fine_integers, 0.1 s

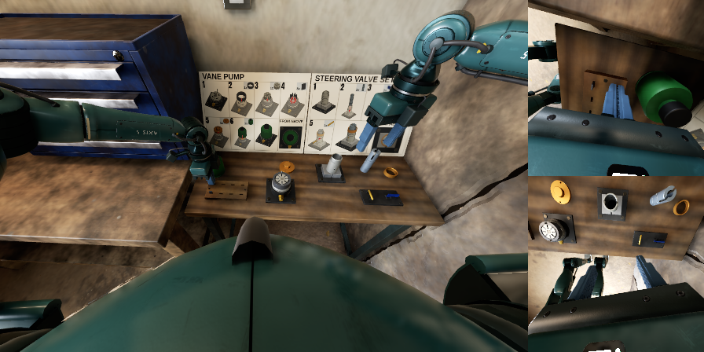R 430 -294 244, -1 1 -100, 21 -98 -1, 70. L 496 165 36, 0 0 -100, 100 -9 0, 2. Base. Head -3 51. Camera 106 -3 529, 63 -3 -78, -5 -100 0
42978,-29449,24383,-31119,-3320,97,6994,49560,16471,3618,-23207,-21132,63,183,0,0,0,-459,8867

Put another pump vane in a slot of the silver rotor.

42959,-29433,24391,-31119,-3317,96,6994,49422,15618,6133,-23676,-20609,57,0,2,0,0,-460,8865
